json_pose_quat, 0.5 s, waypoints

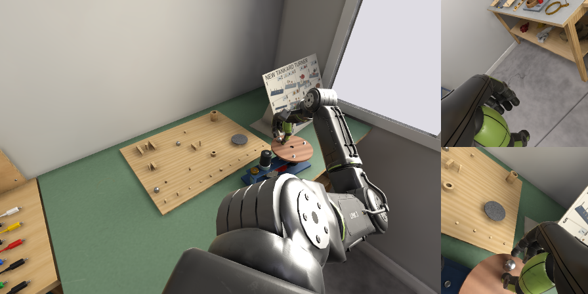R 59 -731 122, -1 -1 -100, 72 -69 0, 16, tips 15 26 124, 15 70 126, 6 44 74, -10 40 66, -21 39 59. L 221 532 284, 1 1 -100, -71 -71 -1, 41, tips 15 -19 124, 21 -75 125, 4 -75 125, -13 -75 121, -28 -76 109. Base. Head -70 40. Camera 47 -80 595, 26 -72 -64, -94 -34 0
{"right": {"position": [0.059, -0.731, 0.122], "rotation": [0.003, 0.919, 0.393, -0.006], "gripper": 0.016, "thumb": [0.015, 0.026, 0.124], "index": [0.015, 0.070, 0.126], "middle": [0.006, 0.044, 0.074], "ring": [-0.010, 0.040, 0.066], "little": [-0.021, 0.039, 0.059]}, "left": {"position": [0.221, 0.532, 0.284], "rotation": [0.004, -0.924, 0.383, -0.002], "gripper": 0.041, "thumb": [0.015, -0.019, 0.124], "index": [0.021, -0.075, 0.125], "middle": [0.004, -0.075, 0.125], "ring": [-0.013, -0.075, 0.121], "little": [-0.028, -0.076, 0.109]}, "base": [0.000, 0.000, 0.000], "head": [-1.220, 0.698]}

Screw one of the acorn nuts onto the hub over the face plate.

{"right": {"position": [0.060, -0.731, 0.122], "rotation": [0.003, 0.919, 0.394, -0.006], "gripper": 0.011, "thumb": [0.015, 0.030, 0.124], "index": [0.015, 0.066, 0.126], "ring": [-0.010, 0.041, 0.065]}, "left": {"gripper": 0.040, "ring": [-0.012, -0.075, 0.121], "little": [-0.028, -0.077, 0.109]}}
